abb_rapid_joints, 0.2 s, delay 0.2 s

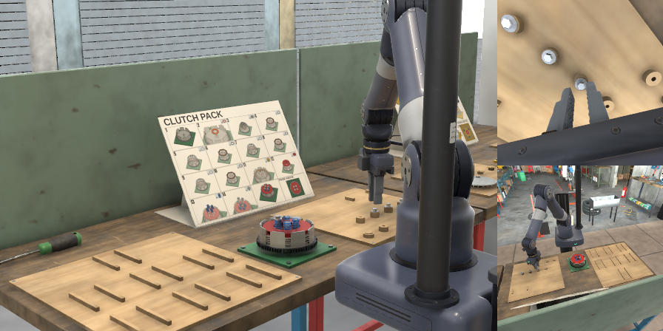R joints 33 42 90 0 48 -100, 440 -247 918, 0 0 -100, -92 39 0, 19. Torso joints 546. Base. Camera -756 1048 1422, 78 -58 -23, -60 -80 -2
MoveAbsJ [33.0,42.5,89.7,-0.1,47.8,-100.1], vmax, fine, tool0;
g_MoveTo 19.5;
Set_torso [546.3];
Set_base [0.0,0.0,0.0];

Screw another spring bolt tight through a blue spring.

MoveAbsJ [32.9,44.7,90.3,0.0,45.0,-100.1], vmax, fine, tool0;
Set_base [0.0,0.1,0.0];
